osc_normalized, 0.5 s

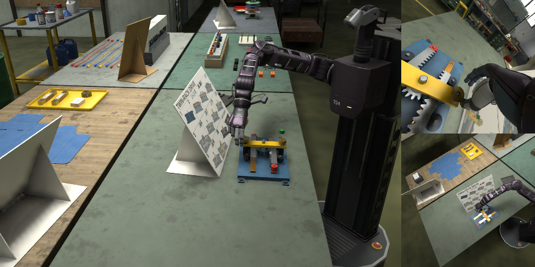R 622 -58 84, 0 0 -100, 79 62 0, 35, tips 7 18 104, 20 65 105, 6 65 105, -9 34 55, -18 33 50. Base. Camera 1407 857 739, -49 -74 -46, -83 56 -2

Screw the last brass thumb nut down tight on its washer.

[-0.105, 0.002, 0.004, 0.000, 0.000, 0.000, 0.00, 0.026, 0.006, 0.000, 0.000, 0.000, 0.000, 0.000, 0.000, 0.000, 0.000, 0.000, 0.000, 0.000, 0.000, 0.000, 0.000, 0.000, 0.000]
